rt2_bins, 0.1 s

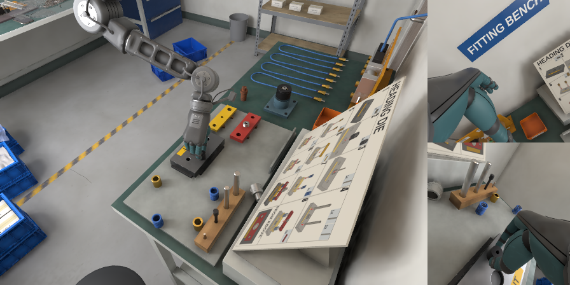R 244 -416 61, -1 0 -100, 26 -97 0, 10, tips 15 28 124, 15 63 126, 7 44 68, -10 41 61. L 456 -57 497, 0 0 -100, -100 0 0, 96, tips 15 12 123, 21 -106 124, 4 -106 125, -13 -107 122. Camera 571 -803 658, -39 55 -74, 83 56 -3

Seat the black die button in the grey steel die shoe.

0 128 128 129 128 128 128 255 128 128 128 128 128 128 128 128 127 128 128 128 128 128 128 128 128 128 0 128 128 128 128 128 128 128 128 128 128 128 128
